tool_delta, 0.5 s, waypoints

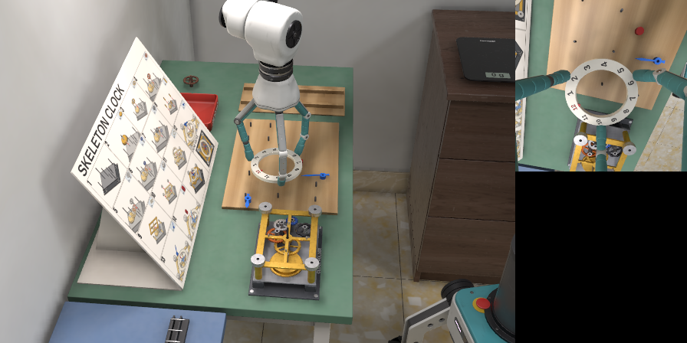R 20 854 1037, 0 100 0, 93 0 -37, 95, tips 0 -53 199, 46 27 199, -47 27 200. Base. Camera 946, -1 65 76, 100 2 0

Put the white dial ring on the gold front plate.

R368568487499499567485t500507500i490494499m510494499 B500500500
